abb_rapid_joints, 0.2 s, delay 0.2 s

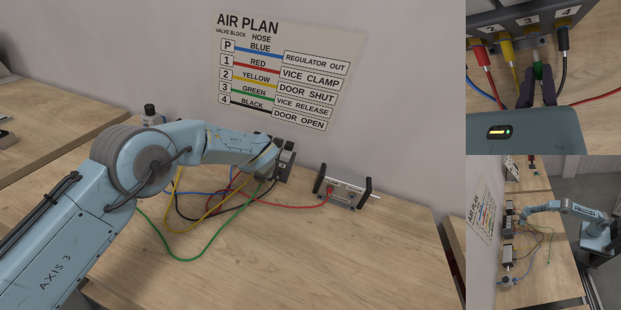R joints -22 60 -22 61 -132 -36 -31, 812 169 60, 52 16 -84, 43 -90 10, 13. Torso joints 480. Base. Camera 326 -166 571, 56 57 -60, 76 -65 8
MoveAbsJ [-21.8,60.2,-21.7,61.5,-131.8,-36.0,-30.6], vmax, fine, tool0;
g_MoveTo 12.9;
Set_torso [480.0];
Set_base [0.0,0.0,0.0];

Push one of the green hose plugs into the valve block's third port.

MoveAbsJ [-22.2,62.8,-23.8,56.1,-132.1,-40.2,-25.6], vmax, fine, tool0;
g_MoveTo 0.0;
Set_base [-0.1,0.1,0.0];
